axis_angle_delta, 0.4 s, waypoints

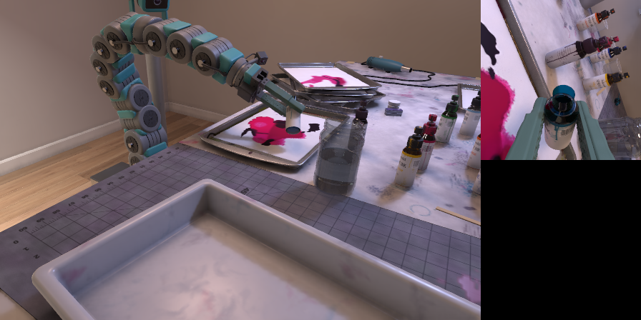R 589 -53 932, 90 8 -43, 41 -45 79, 30. Camera 854 -719 1178, -46 76 -46, 85 53 2

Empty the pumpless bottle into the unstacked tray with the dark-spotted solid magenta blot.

position: -0.3 -0.1 -0.5; rotation: -0.92 -0.26 0.31 17.1; gripper: 2.7
